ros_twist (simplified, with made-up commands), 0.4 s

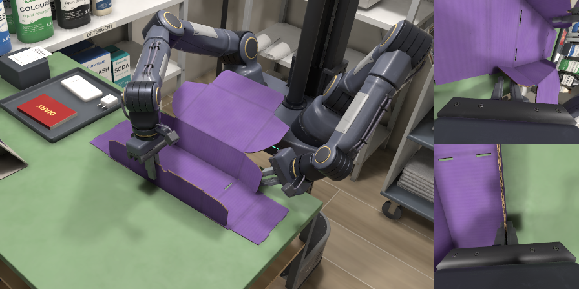R 615 -41 40, -3 14 -99, 100 5 -2, 3. L 435 172 36, 3 -74 -68, 2 -68 74, 13. Base. Camera 1269 599 881, -64 -44 -63, -62 78 8

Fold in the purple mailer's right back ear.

right_twist: {linear: {x: 0.001, y: 0.000, z: -0.001}, angular: {x: 0.00, y: 0.00, z: 0.00}}
right_gripper: {position: 0.000}
left_twist: {linear: {x: 0.112, y: -0.059, z: 0.013}, angular: {x: 0.64, y: 0.02, z: 0.00}}
left_gripper: {position: 0.013}
cmd_vel: {linear: {x: 0.000, y: 0.000}, angular: {z: 0.000}}
